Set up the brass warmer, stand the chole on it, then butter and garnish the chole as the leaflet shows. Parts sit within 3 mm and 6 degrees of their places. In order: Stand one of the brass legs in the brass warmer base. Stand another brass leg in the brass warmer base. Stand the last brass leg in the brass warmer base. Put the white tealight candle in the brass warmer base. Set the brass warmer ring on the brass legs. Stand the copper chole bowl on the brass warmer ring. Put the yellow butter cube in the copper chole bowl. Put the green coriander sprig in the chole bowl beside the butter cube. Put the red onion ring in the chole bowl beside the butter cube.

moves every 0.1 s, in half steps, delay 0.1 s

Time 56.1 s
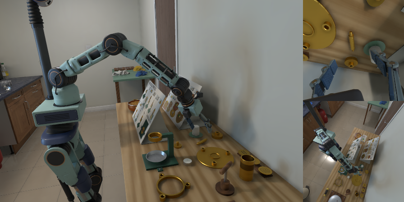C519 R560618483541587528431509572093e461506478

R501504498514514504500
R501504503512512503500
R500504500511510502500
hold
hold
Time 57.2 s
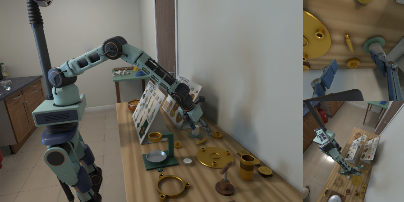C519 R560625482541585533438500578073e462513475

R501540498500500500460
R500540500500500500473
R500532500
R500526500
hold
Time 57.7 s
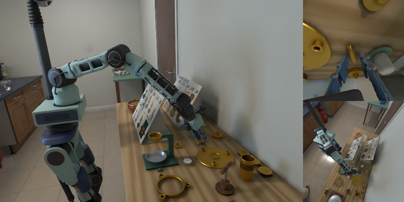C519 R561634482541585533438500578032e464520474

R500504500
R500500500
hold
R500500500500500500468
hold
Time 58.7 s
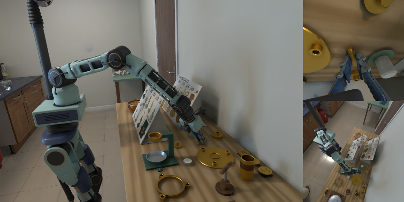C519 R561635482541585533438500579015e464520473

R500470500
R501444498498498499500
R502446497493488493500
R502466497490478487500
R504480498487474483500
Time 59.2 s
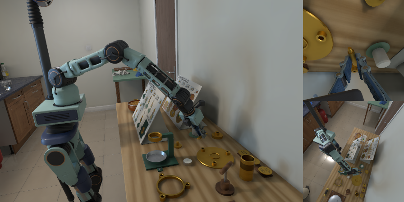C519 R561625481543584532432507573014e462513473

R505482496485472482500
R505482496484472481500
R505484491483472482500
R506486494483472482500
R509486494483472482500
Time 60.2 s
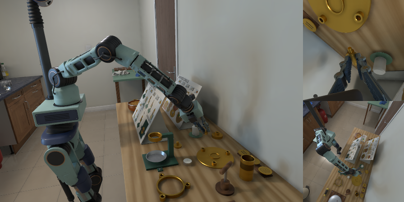C519 R565617477554578531416550520014e456510463

R511492490481474481500
R511492490480474483500
R512492488480474483500
R510492487480476483500
R510494487478476482500
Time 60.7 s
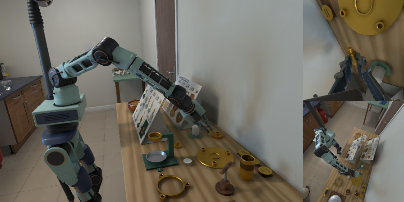C519 R568615474560575530425565489014e454513457

R512496488478476482500
R512496488478474482500
R513496487478476482500
R513496487478476482500
R513496487477476481500
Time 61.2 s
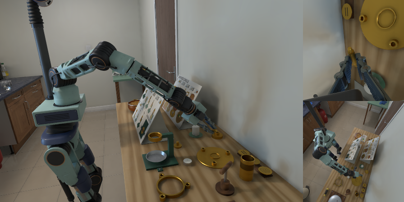C519 R571614471565571529442570458014e452517452

R511496486477476481500
R512498488477478484500
R512498488477478484500
R512500488475478483500
R511500486475478483500
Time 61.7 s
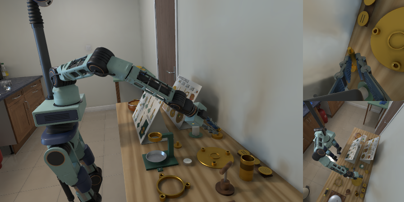C519 R575614466570566527468563430014e450523447

R511498486475478483500
R512498488475478483500
R512500488475480483500
R512498488473480483500
R511498486473480483500
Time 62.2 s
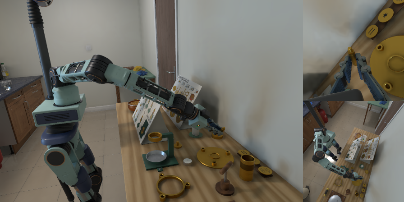C519 R577614464574562526490549413014e448529444

R512498484473480483500
R511500486474480484500
R512498488473480483500
R510498487473480483500
R510498487473482483500
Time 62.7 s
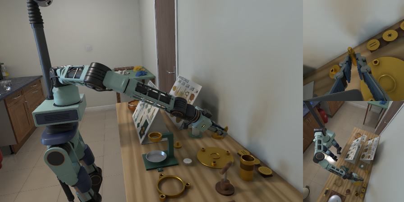C519 R581613460578557525514524404014e447536441

R511498486473482483500
R511496486474484484500
R513496475481488488500
R514496466486492492500
R497504467
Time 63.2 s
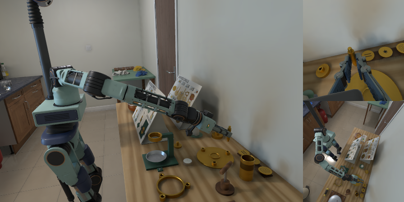C519 R584613453581553525529500404014e445544439

R479514477
R481524486499500497500
R493532496
R499524502
hold
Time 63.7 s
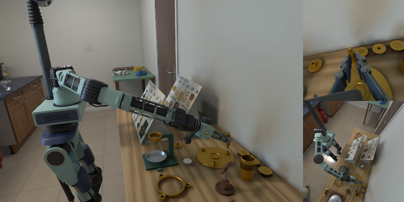C519 R581619450582552524529500404014e442549437

R500498500499500502500
R500500500
hold
hold
hold
Re505490503
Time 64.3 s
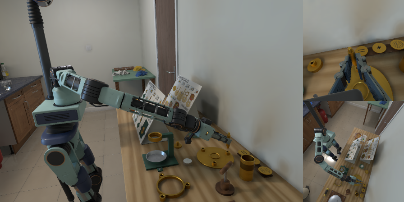C519 R581619450581553524529499404014e443549437

Re510482506
Re509476508
Re509476508
Re509478508
R500500500
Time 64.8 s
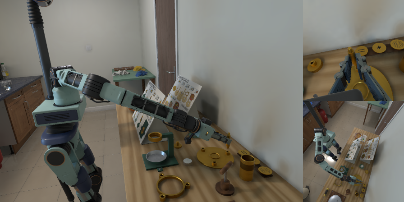C519 R581619450581553524529499404014e445543439

hold
hold
hold
hold
Re530448535
R498500499e534442540
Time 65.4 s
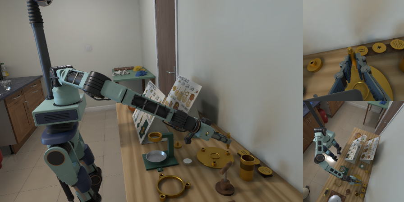C519 R580620451581553525530500405014e446541440

Re533444541
Re530454539
R502496497500502500500e522470532
Re521478531
Re522482532
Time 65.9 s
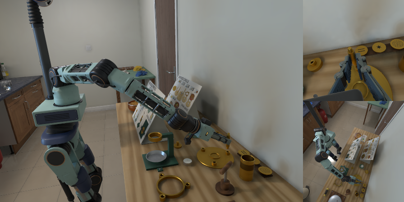C519 R581619450581553524529500404014e454531450

R500500500e521484534
R501498498e514490523
R500498500
hold
hold
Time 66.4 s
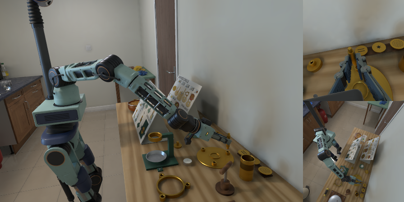C519 R581619450581553524529500404014e457529454

hold
R501512498
R503522499501500503500
R503528499
R502526501500500500500
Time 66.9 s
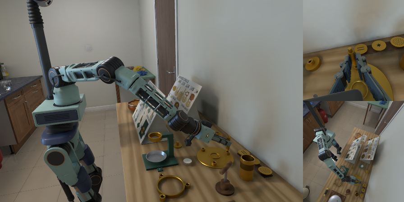C519 R581623450580554525529500404014e458532455

R499522497
R498518499
hold
hold
R500504500499500502521
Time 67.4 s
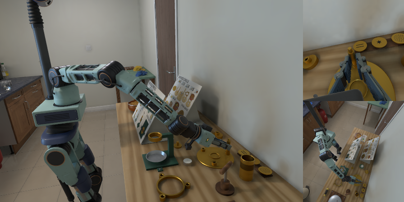C519 R581626450581553525529500404015e458536455

hold
hold
hold
R500494500
R500468500
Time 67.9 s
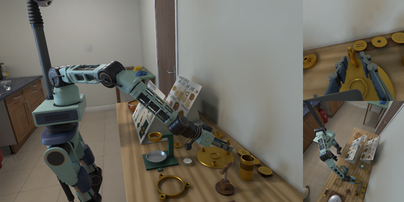C519 R581626450581554524529500404036e458535455

R500436500
R498410503499498502500
R496400510498496503500
R495398523497496505500
R491402537497496505500
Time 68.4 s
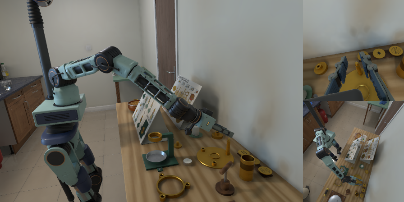C519 R581603452579556525531499405036e455516459

R485410554497496505500
R480422570496496507500
R478436582496494507500
R477448591496494507500
R475460598499496506500e485440559
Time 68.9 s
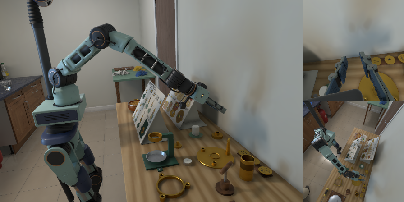C519 R575581474575561526535497406036e450494471

R473466601497496505500
R471474604496494507500
R472478603496494507500
R473480605497494505500
R472482603499494506500
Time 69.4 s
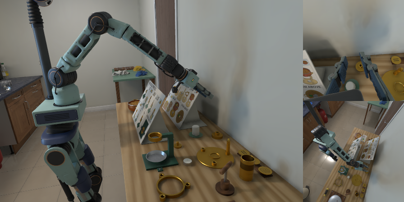C519 R569575500571565527538496408036e446481486

R471482604498494508500
R472480603496496507500
R472480603497496505500
R472480603497494505500
R472480603497494505500
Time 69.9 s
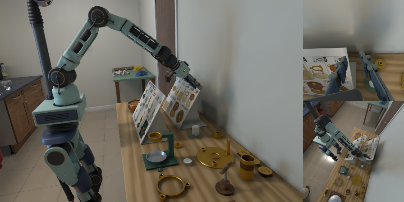C519 R561569531566570528544496410036e441474504

R473480605497496505500
R472480603497496505500
R473482601497494505500
R474480604499494506500
R474478604499496506500e472504577
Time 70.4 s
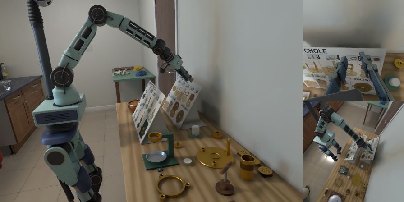C519 R554564557561573530548496412036e434472524

R472480603497496505500
R472480607497494505500
R473484601497494505500
R472486603497494505500
R472488607497496505500
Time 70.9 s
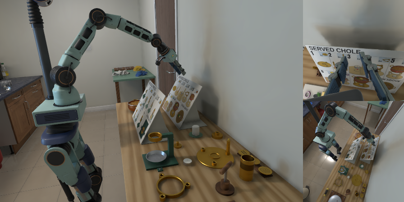C519 R547559585556577530552496415036e428475541

R472492607497496505500
R473500605500494504500
R474506604500494504500
R473514601498494503500e496542556
R472524603498494503500
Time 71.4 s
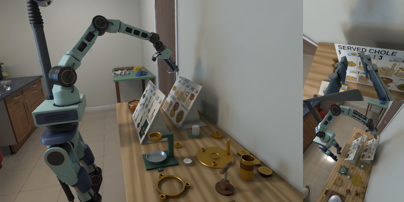C519 R540560614550581531556496417036e426484556

R473538601500494504500
R477548591500494504500
R479564583500494504500
R480576575500494504500
R483586558500494504500
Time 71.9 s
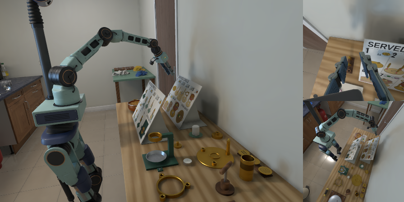C519 R533577640544584532561498421036e429501568

R489588545500494504500
R494584529500496504500
R495580520501496503500
R497568512501496503500
R499558506501496503500
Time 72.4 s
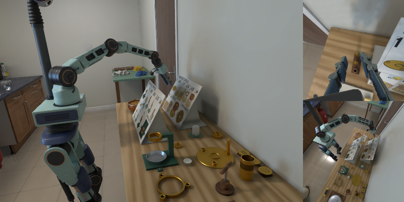C519 R531598647540586533564500423036e434516573

R501548503
R500538500499498502500
R498524499499498502500
hold
hold
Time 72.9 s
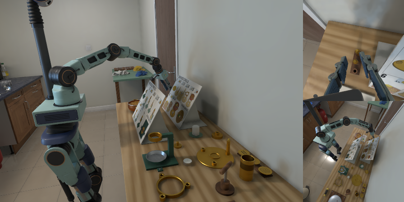C519 R531605647538586533565500424036e437521573

hold
R499520502501500498500
R499542502
R499552502
R502546501
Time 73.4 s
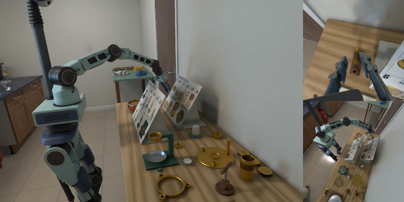C519 R531613647539586533565500424036e437524573

R500538500
R500530500
R500526500e500518504
R500520500e497516505
R499510502
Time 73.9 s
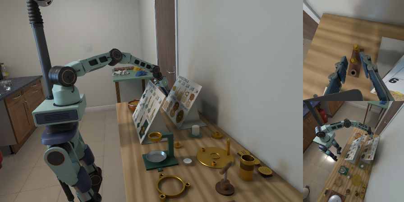C519 R531621647539586533565500424036e438530574

R500504500
R500500500
hold
R500500500500500500464
hold
hold
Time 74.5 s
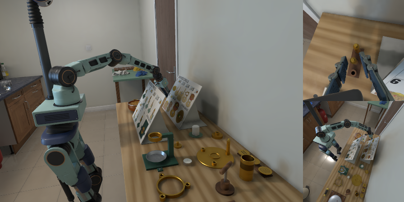C519 R531621647539586533565500424022e438530574

hold
hold
hold
R500496500
R500470500
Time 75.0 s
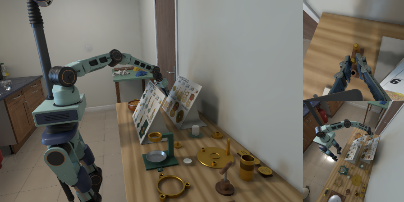C519 R531621647539586533565500424015e438530574

R500440500
R498414496500504500500
R501400491499510502500
R502396485498512503500
R505396477498514503500
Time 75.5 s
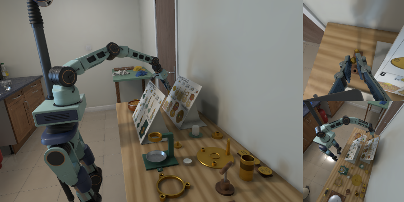C519 R531596645540586530560500420015e434517573

R507398466498514503500
R507402458498512503500
R508410444499512502500
R511418432499512502500
R511430425499512502500e484446476
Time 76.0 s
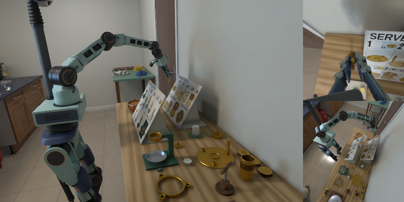C519 R533571630542587525550501413015e430500568

R516440413498514503500e485450474
R514454408498514503500
R516464402499512502500
R516476397499512502500
R516486397499514502500
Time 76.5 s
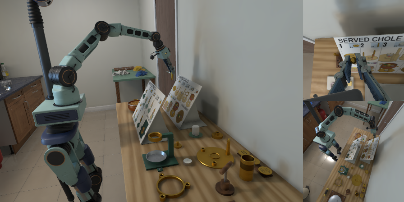C519 R537561604543588520539502408015e427486558

R517494396497514501500
R517500393497512501500
R517506393498512503500e502480473
R516510397499514502500e505486477
R518514398497514501500
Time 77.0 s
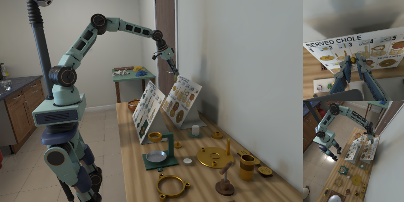C519 R542562575544589513527501404015e427479550

R516518397497514501500
R517522396500512500500
R516524397500512500500
R514526396497514501500
R516526397497514501500
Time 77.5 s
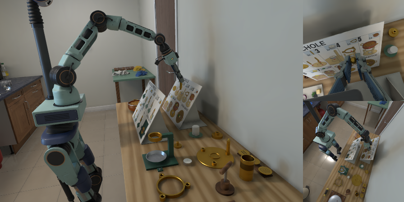C519 R545568549545589508517500401015e431476541

R516526397498514499500e522502476
R517526400498512499500e522504476
R515526399498512499500e527506472
R516526397500514500500e527508467
R516526397501514498500e528510466
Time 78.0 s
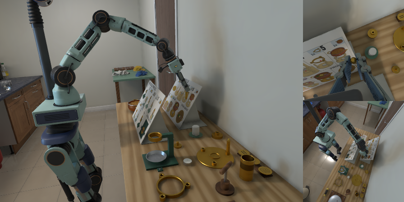C519 R550575522546589502504500400015e438478533

R516526397499512497500
R515526399498512499500
R515526399498514499500
R517526400499514497500
R516526397499512497500
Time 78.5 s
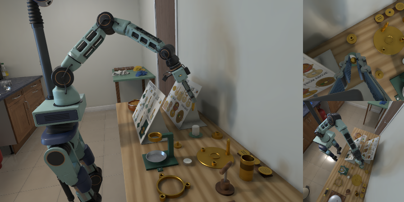C519 R554583493547588495492499400015e446482522

R516526397499512497500
R516526397499512497500e532526459
R516524402499512497500
R516526397499514497500
R515526399500514496500
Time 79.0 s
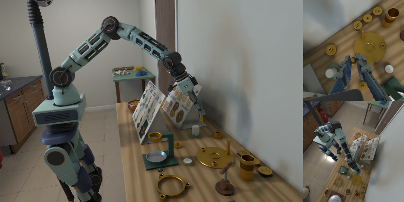C519 R558591462547587489479499402015e455490510

R516526397499512494500
R515528403499512494500
R515534411499512497500
R512540423499510497500
R508546441499508497500
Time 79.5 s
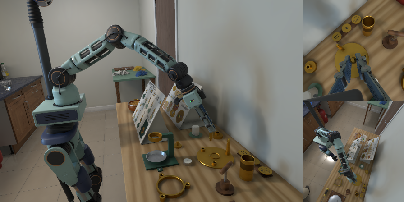C519 R562600440548586485470500405015e462501495

R506550459499506497500e516540477
R506548475e515538483
R503544488e510528487
R499536494e506520490
R499518497
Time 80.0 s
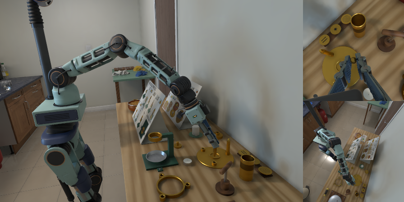C519 R563612433549586483467500405015e465510490

hold
hold
hold
R501512503
R501524503497500501500
R501530503
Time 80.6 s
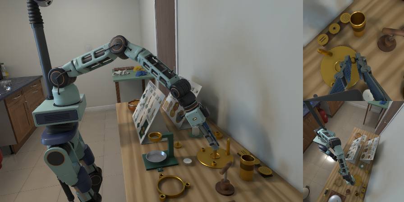C519 R563615433548586483467500406015e466512490

R501526503
R500524500
R500518500
R500508500
hold
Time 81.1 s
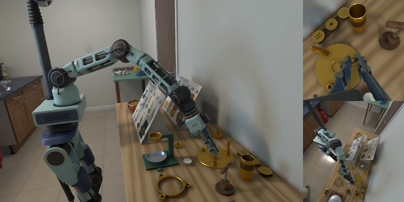C519 R563621434549586482467499405015e467515489

hold
R499504502501500503521
hold
R500502500500500500500
hold
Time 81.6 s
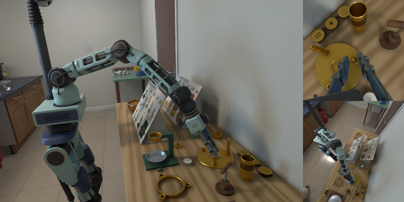C519 R563621434548586482467499406036e467516490

hold
hold
R500482500
R500452500
R499422506
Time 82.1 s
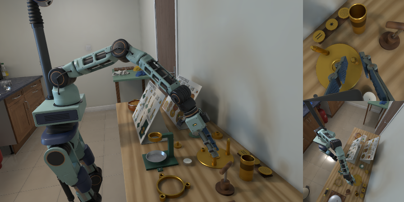C519 R563614434548586482467499406036e466513490

R493408519500496500500
R482416541502492501500
R471436567501492503500e470432549
R464456588501492503500e466434559
R460466600501490503500e461436556
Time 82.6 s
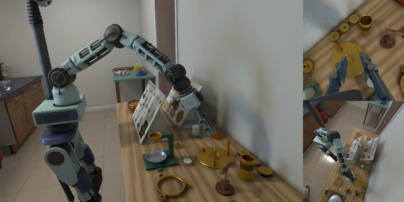C519 R556596450549586486474499403036e458494500

R456472598501490503500
R456474598501490503500
R459474601502490501500
R459472601502490501500
R458472599501490503500
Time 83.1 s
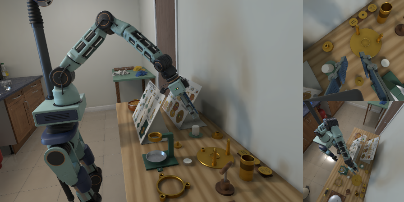C519 R546589474550586490482499402036e445479513

R457474600501490503500
R457474600502490501500
R459472597502490501500e447472547
R463472599501490503500e448478550
R467472599501490503500e449480544
